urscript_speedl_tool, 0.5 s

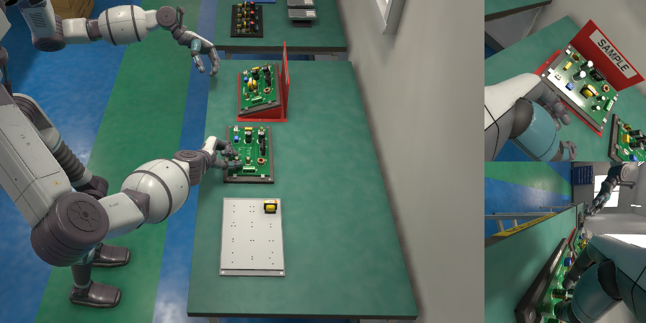R -15 1075 1027, 78 57 25, -25 -9 96, 11, tips 21 36 153, 23 81 154, 9 53 86. L -125 1021 1445, 24 41 -88, -79 -44 -42, 30, tips 22 -33 153, 30 -83 154, 6 -83 154. Base. Camera 1122, 1 73 69, 100 -1 0

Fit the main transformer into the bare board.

speedl(in_tool([-0.025, 0.003, -0.018, 0.00, 0.00, 0.00]), a=5) # right
rq_move(230) # right
set_thumb([0.001, -0.002, 0.000]) # right
set_index([0.001, 0.000, 0.002]) # right
set_middle([0.000, -0.002, 0.008]) # right
speedl(in_tool([0.000, 0.000, 0.000, 0.00, 0.00, 0.00]), a=5) # left
rq_move(190) # left
set_thumb([0.000, 0.000, 0.000]) # left
set_index([0.000, 0.000, 0.000]) # left
set_middle([0.000, 0.000, 0.000]) # left
set_base([0.000, 0.000, 0.000])
